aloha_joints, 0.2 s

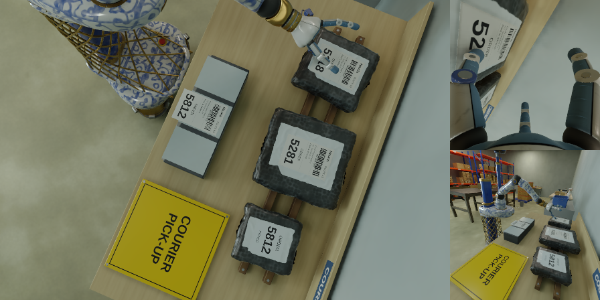R joints 15 50 27 91 23 -37 -36, 813 12 1012, 95 -9 -29, 29 -3 96, 142, tips 0 -80 147, 71 41 146, -71 41 146. Torso joints 535. Base. Camera 646 -496 1962, -3 12 -99, 93 36 1
[0.254, 0.872, 0.466, 1.588, 0.404, -0.641, -0.633, 1.00, 0.000, -0.080, 0.147, 0.071, 0.041, 0.146, -0.071, 0.041, 0.146, 0.535, 0.000, 0.000, 0.000]

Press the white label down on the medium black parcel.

[0.250, 0.869, 0.462, 1.586, 0.416, -0.633, -0.640, 1.00, 0.000, -0.089, 0.143, 0.071, 0.041, 0.146, -0.071, 0.041, 0.146, 0.535, 0.000, 0.000, 0.000]
